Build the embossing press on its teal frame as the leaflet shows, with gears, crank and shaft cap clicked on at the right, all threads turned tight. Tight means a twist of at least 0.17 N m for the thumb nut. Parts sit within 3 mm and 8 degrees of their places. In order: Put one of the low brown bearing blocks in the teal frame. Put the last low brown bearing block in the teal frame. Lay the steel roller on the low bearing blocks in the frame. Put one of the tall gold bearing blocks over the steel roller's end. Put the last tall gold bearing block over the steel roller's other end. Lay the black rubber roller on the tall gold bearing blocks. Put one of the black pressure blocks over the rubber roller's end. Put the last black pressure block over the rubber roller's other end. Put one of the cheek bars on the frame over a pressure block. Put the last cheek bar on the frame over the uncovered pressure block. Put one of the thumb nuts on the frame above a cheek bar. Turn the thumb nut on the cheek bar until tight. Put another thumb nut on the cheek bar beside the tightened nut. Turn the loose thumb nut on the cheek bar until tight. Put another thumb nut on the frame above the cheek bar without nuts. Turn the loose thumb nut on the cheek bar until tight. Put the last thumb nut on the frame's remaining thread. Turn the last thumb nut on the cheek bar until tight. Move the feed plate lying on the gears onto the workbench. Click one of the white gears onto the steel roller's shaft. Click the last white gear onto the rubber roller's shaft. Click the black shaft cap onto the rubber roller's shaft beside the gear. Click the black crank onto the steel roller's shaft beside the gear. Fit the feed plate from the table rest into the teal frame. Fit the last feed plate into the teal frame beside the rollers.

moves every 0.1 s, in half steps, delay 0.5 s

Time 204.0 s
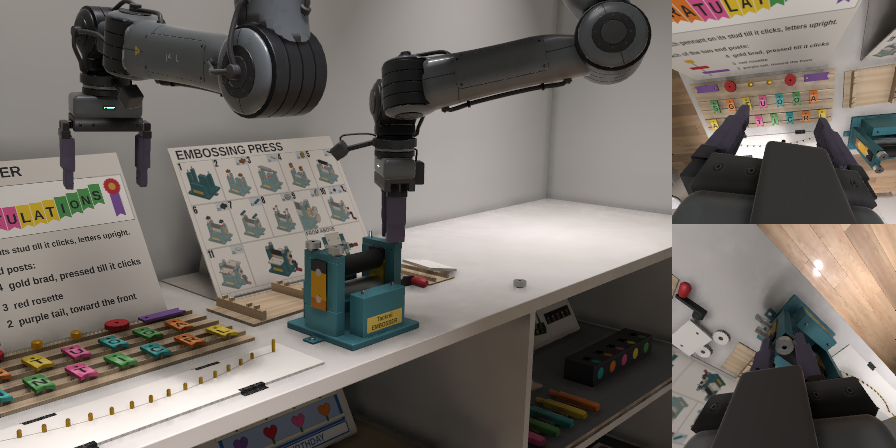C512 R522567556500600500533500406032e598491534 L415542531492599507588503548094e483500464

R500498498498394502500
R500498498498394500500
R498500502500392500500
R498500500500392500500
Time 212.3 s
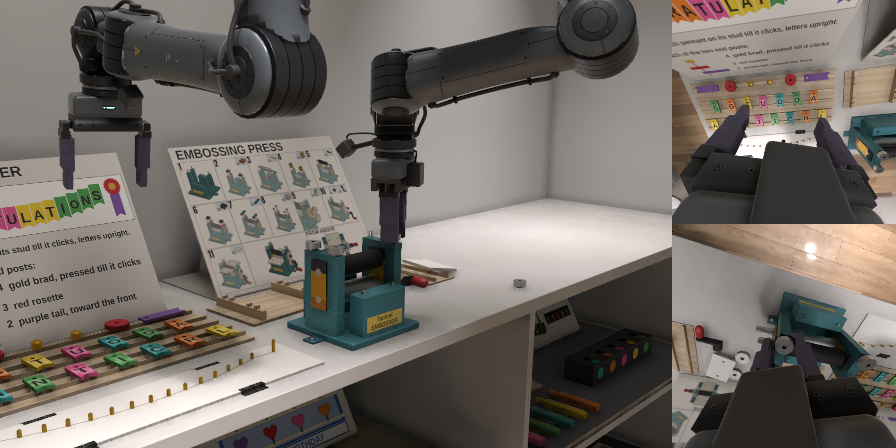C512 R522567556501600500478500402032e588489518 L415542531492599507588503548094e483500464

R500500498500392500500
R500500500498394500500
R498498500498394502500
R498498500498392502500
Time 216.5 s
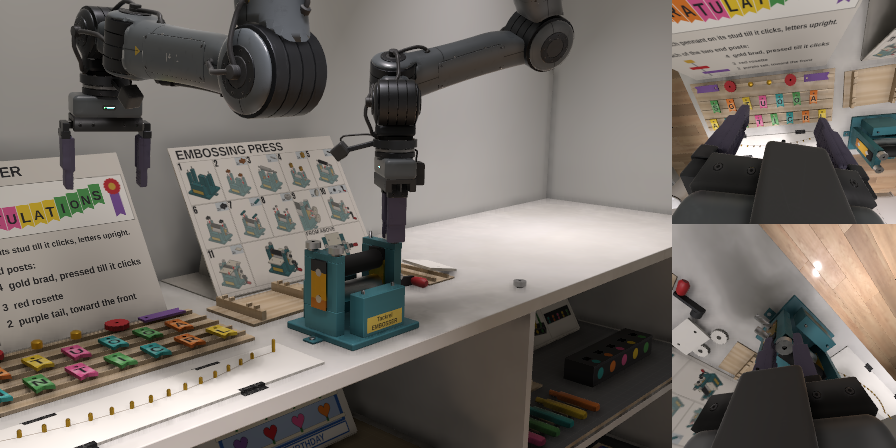C512 R523567556500600500516500401024e586486598 L415542531492599507588503548094e483500464

R498500500500604500500
R498500500500608500500e537514436
R498500500500610500500
R500500502500608500500
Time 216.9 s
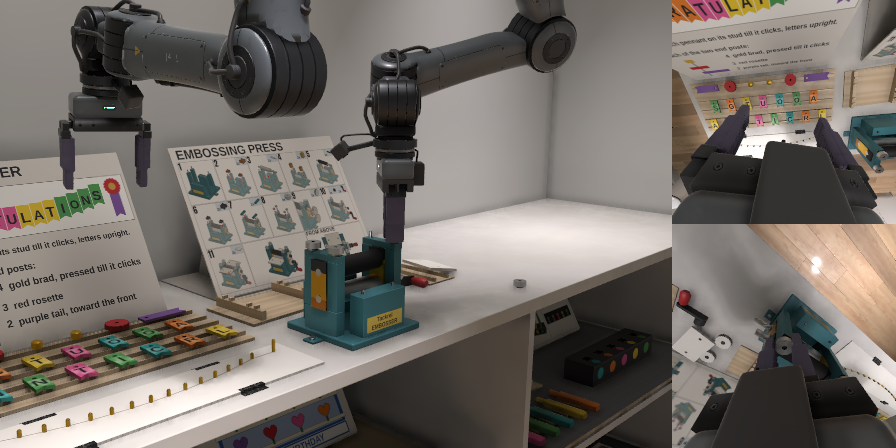C512 R523567556500600500493500400024e589487594 L415542531493599507588503548094e483500464

R500500502500608500500
R500500502500608500500
R500500502500608500500
R500500502500608500500
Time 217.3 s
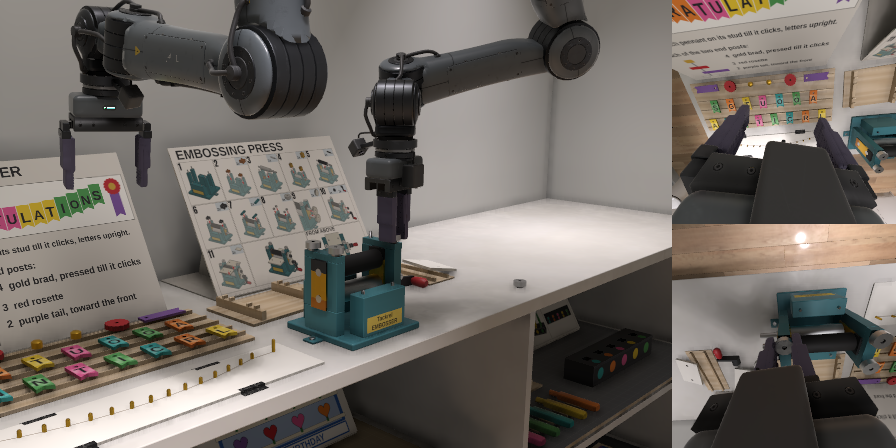C512 R523567556500600500431500428024e595490584 L415542531493599507588503548094e483500464

R500500502500608500500
R500500502500608500500
R500500500500608500500
R500500500500606500500
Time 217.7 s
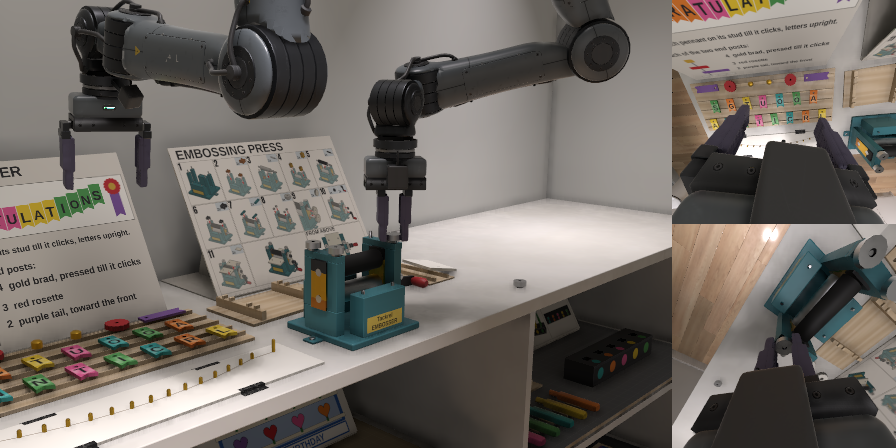C512 R522567556500600500401500515024e604490567 L415542531493599507588503548094e483500464

R500500500500606500500
R500500500500608500500
R500500500500608500500
R500500500500608500500
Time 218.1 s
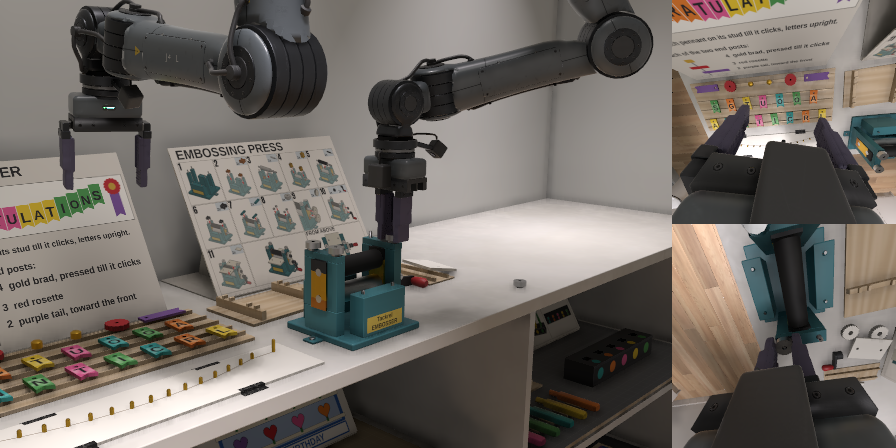C512 R522567556500600500445500584024e608489559 L415542531493599507588503548094e483500464

R500500500500608500500
R500500500500608500500
R500500500500608500500
R500500500500608500500
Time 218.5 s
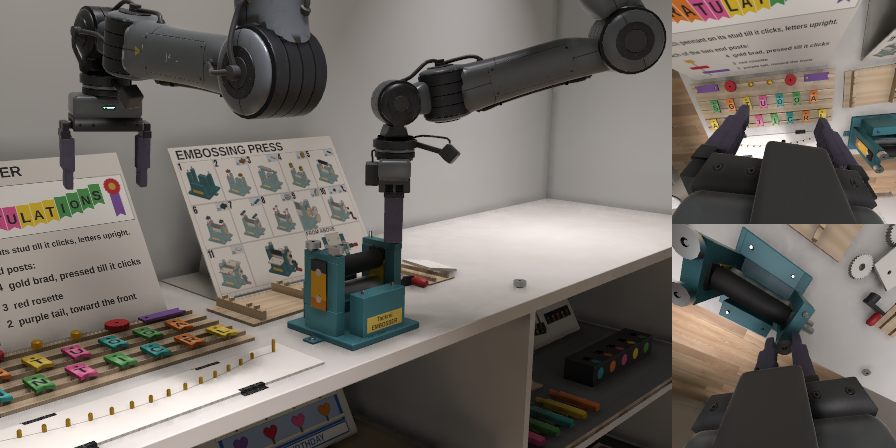C512 R522567557500600500526500597024e610488554 L415542531493599507588503548094e483500464

R500500500500608500500
R500500500500606500500
R500500500500598500500
R500500500500580500500
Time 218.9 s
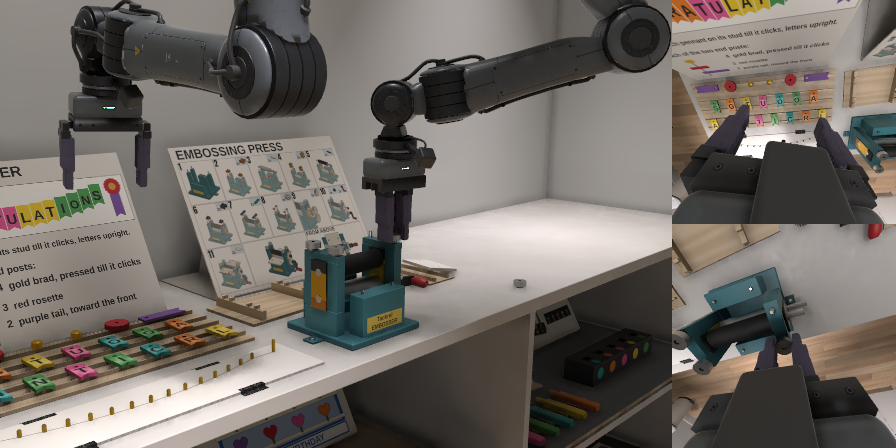C512 R522567557500600500589500545024e609489549 L415542531492599507588503548094e483500464

R500500500500566500500
R500500500500558500500
R500500500500554500500
R500500500500552502500
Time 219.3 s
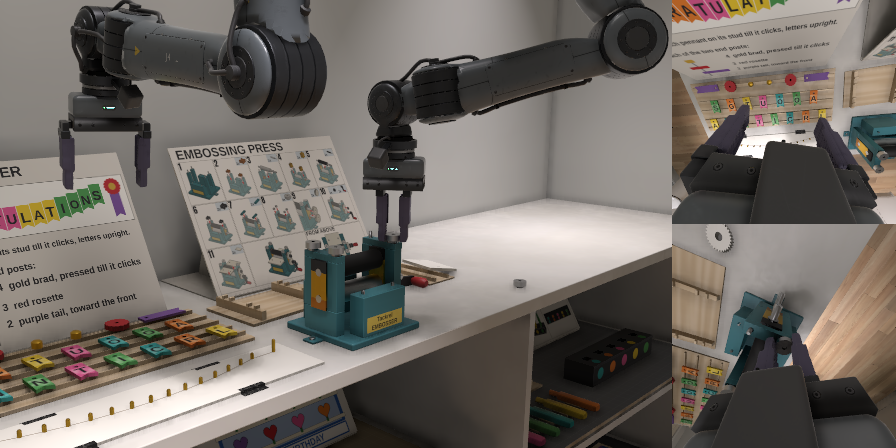C512 R523567557500600500594500465024e605490543 L415542531492599507588503548094e483500464

R500500500500552502500
R500500500500552500500
R500500500500554500500
R500500500500554500500e476496465
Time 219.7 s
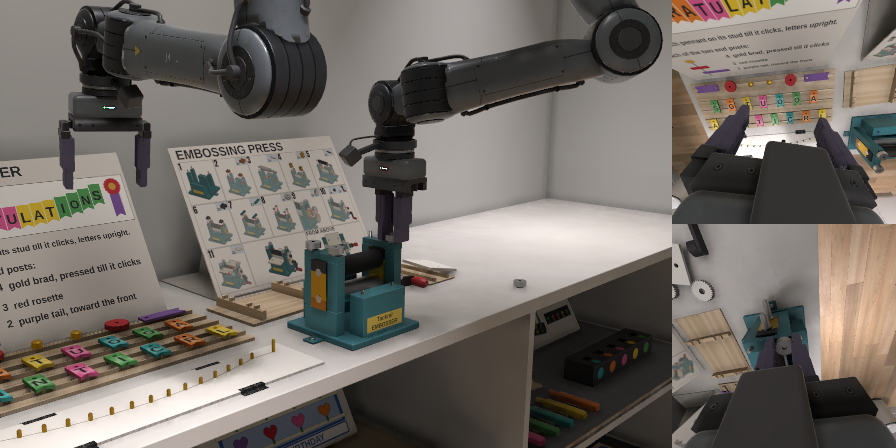C512 R523567557500600500564500423024e600491537 L415542531492599507588503548094e483500464

R500500500500554500500
R500500500500554500500
R500500500500554500500
R500500500500554500500e472490466
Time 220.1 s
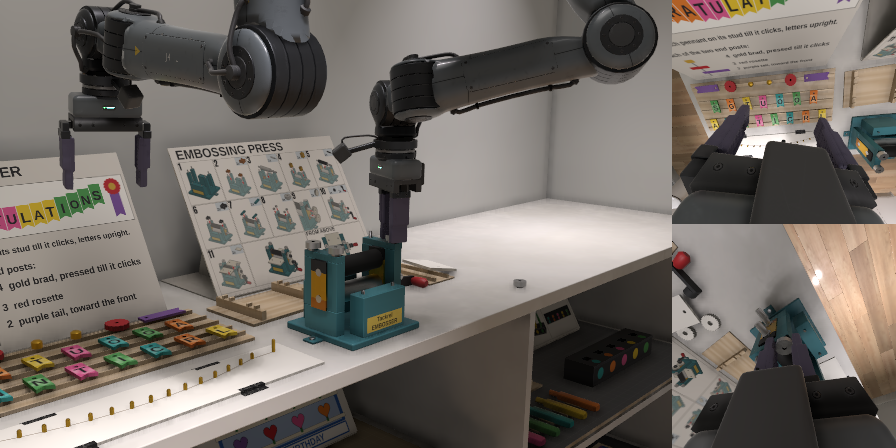C512 R523567557500600500528500404024e595490526 L415542531492599507588503548094e483500464

R500500500500542500500e487496485
R500500500500522500500
R500500500500488500500e502500502
R500500500500482500500
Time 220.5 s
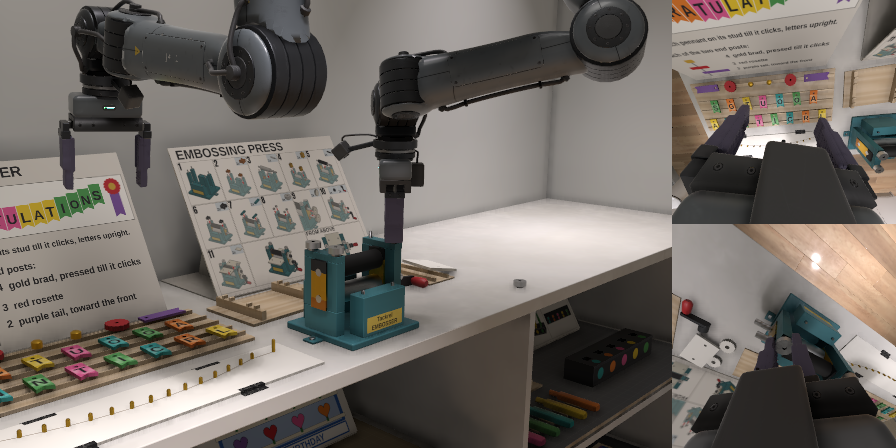C512 R523567556500600500487500401024e589488517 L415542531492599507588503548094e483500464

hold
hold
hold
R500500500500498500510
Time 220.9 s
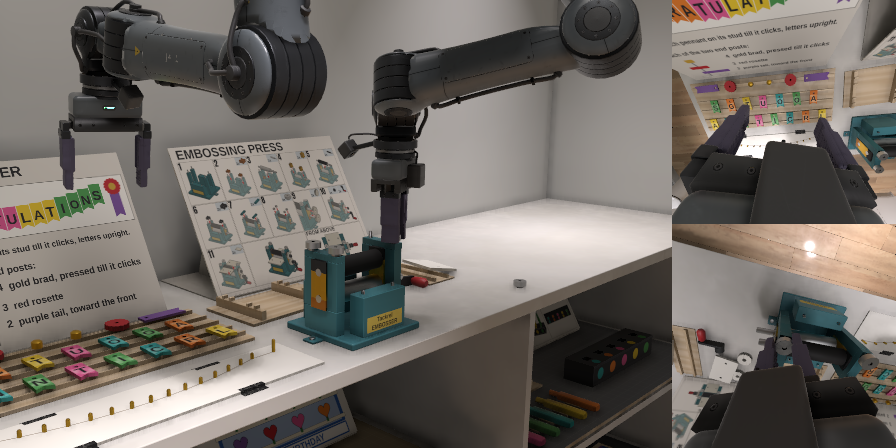C512 R523567556500600500465500406024e587488515 L415542531492599507588503548094e483500464

R500500500500498500508
hold
hold
hold
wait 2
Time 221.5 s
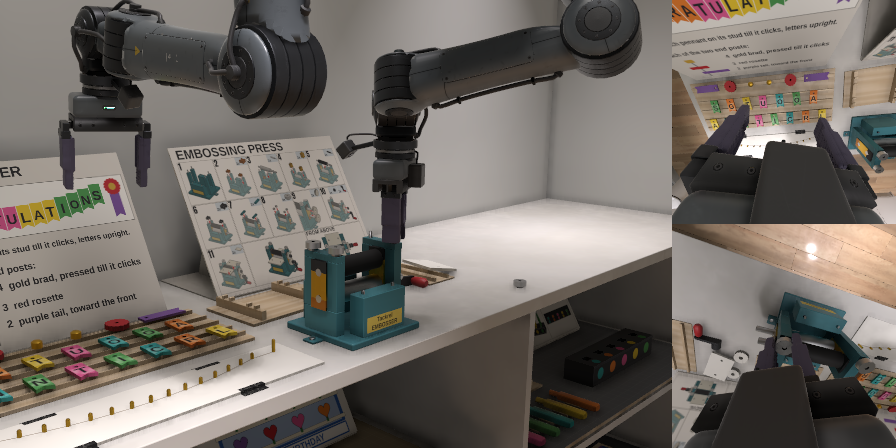C512 R523567556500600500471500404024e588488516 L415542531492599507588503548094e483500464

hold
R500482502
R502468502e499512524
R500478502e509516538
Re527518560
Re533518572
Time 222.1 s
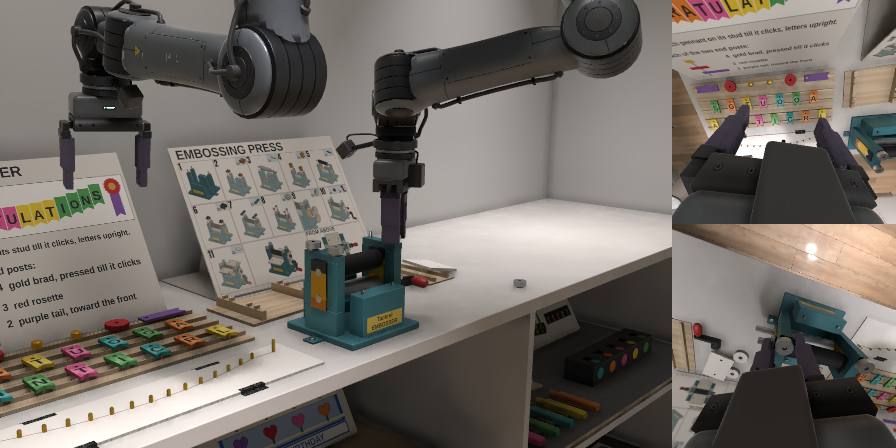C512 R523567556500600500471500404032e588488516 L415542531492599507588503548094e483500464

R502500500e532512569
Re531506563
Re529502552
Re525498541
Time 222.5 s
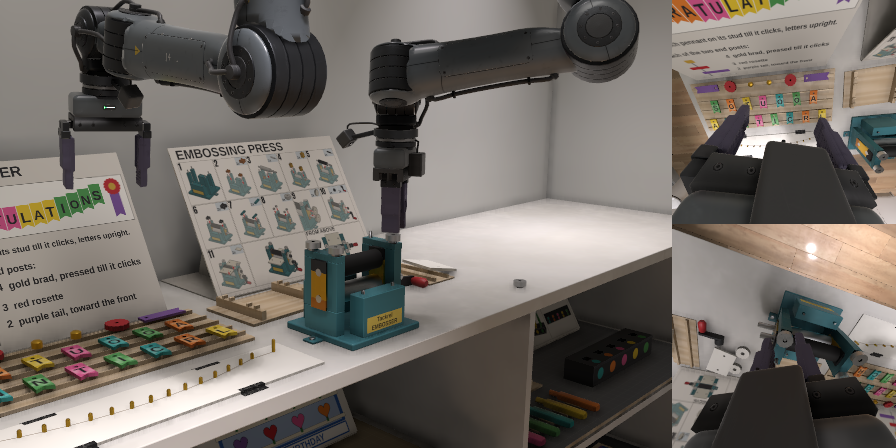C512 R522563556500600500471500404032e591491525 L415542531492599507588503548094e483500464

Re524496535
Re523494527
Re521492518
Re520492514
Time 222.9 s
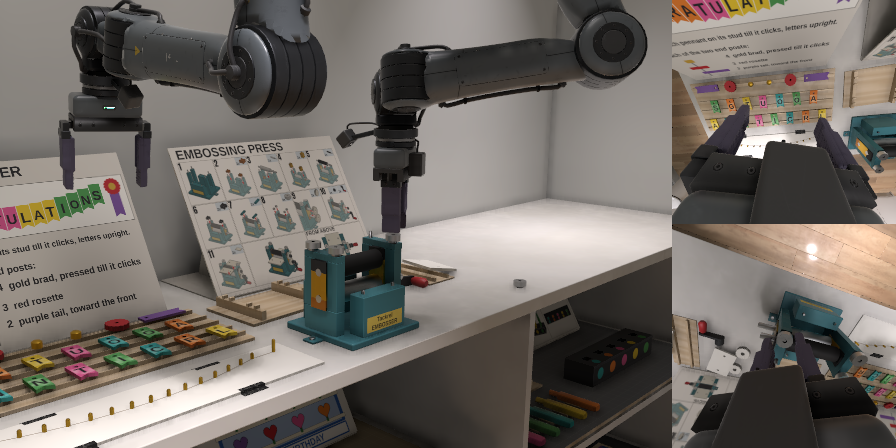C512 R523563557500600500471500404032e597493539 L415542531492599507588503548094e483500464

R502498502500498500507e520492510
R514492513500488500500e531486500
R530484526500476502500
R545494541500462502500
